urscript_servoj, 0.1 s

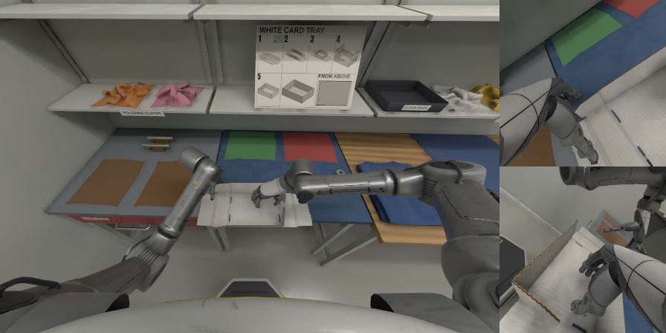R joints 52 51 -85 119 64 -37 -11, 469 -75 48, 0 0 -100, 0 100 0, 59, tips 12 13 134, 25 88 136, 6 89 135, -11 89 132. L joints 17 13 -24 111 16 -102 35, 538 148 67, -34 -9 -94, -94 5 34, 104, tips 9 10 133, 25 -112 135, 7 -113 135, -11 -113 131. Torso joints 794. Base. Head 0 50. Camera 132 -1 708, 64 0 -77, 0 -100 0
servoj([0.9145, 0.8977, -1.4847, 2.0753, 1.1177, -0.6416, -0.1941]) # right
rq_move(110) # right
set_thumb([0.012, 0.013, 0.134]) # right
set_index([0.025, 0.088, 0.136]) # right
set_middle([0.006, 0.089, 0.135]) # right
set_ring([-0.011, 0.089, 0.132]) # right
servoj([0.3029, 0.2290, -0.4224, 1.9416, 0.2795, -1.7803, 0.6088]) # left
rq_move(0) # left
set_thumb([0.009, 0.010, 0.133]) # left
set_index([0.025, -0.112, 0.135]) # left
set_middle([0.007, -0.113, 0.135]) # left
set_ring([-0.011, -0.113, 0.131]) # left
set_torso([0.794])
set_base([0.000, 0.000, 0.0000])
set_head([0.0009, 0.8728])

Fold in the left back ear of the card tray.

servoj([0.9011, 0.8861, -1.4912, 2.0527, 1.1115, -0.6305, -0.2076]) # right
set_thumb([0.009, 0.009, 0.133]) # left
set_index([0.025, -0.113, 0.134]) # left
set_middle([0.006, -0.113, 0.136]) # left
set_head([0.0024, 0.8725])
